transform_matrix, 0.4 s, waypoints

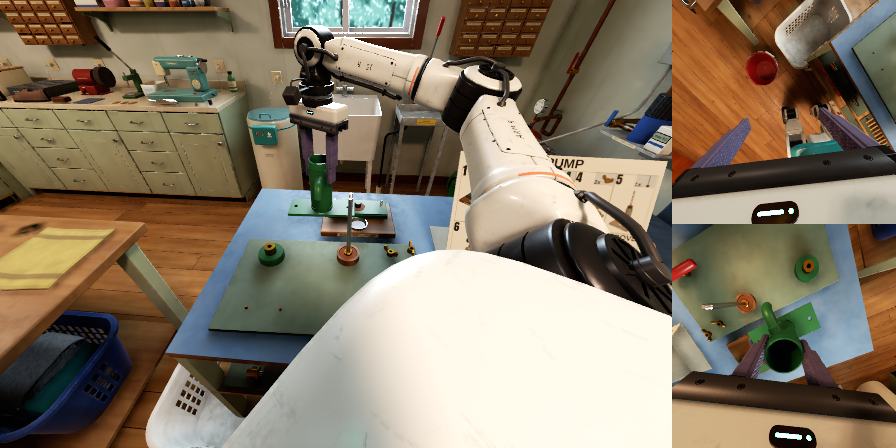R 466 -495 197, 0 0 -100, 100 -3 0, 57. L 338 158 288, 0 0 -100, 0 -100 0, 128. Base. Head -55 40. Camera 120 -70 494, 44 -62 -65, -82 -58 0
right matrix: 0.026 1.000 -0.001 0.466 1.000 -0.026 0.003 -0.495 0.003 -0.001 -1.000 0.197; gripper: 0.057
left matrix: 1.000 0.003 0.000 0.338 0.003 -1.000 -0.002 0.158 0.000 0.002 -1.000 0.288; gripper: 0.128
base: 0.000 0.000 0.000
head: -0.957 0.701

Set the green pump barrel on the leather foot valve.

right matrix: 0.040 0.999 0.004 0.436 0.999 -0.040 0.002 -0.590 0.002 0.004 -1.000 0.197; gripper: 0.047
left matrix: 1.000 0.003 0.000 0.338 0.003 -1.000 -0.002 0.159 0.000 0.002 -1.000 0.288
